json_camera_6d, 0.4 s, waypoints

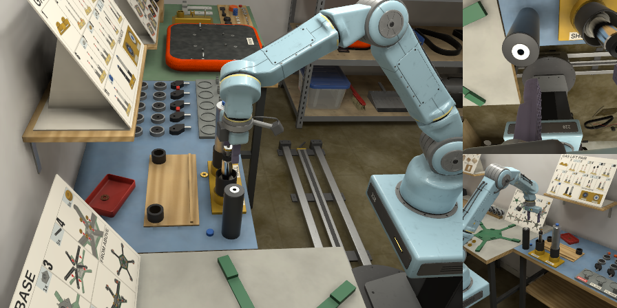R 8 7 1034, -6 80 60, -26 -59 77, 62. Camera 848, 6 -80 -59
{"arm": {"position": [0.008, 0.007, 1.034], "rotation": [-0.964, 0.110, -0.242, -0.259, -0.589, 0.766], "gripper": 0.062}}

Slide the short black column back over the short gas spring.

{"arm": {"position": [0.015, 0.070, 1.023], "rotation": [-0.955, 0.132, -0.267, -0.293, -0.581, 0.759], "gripper": 0.062}}
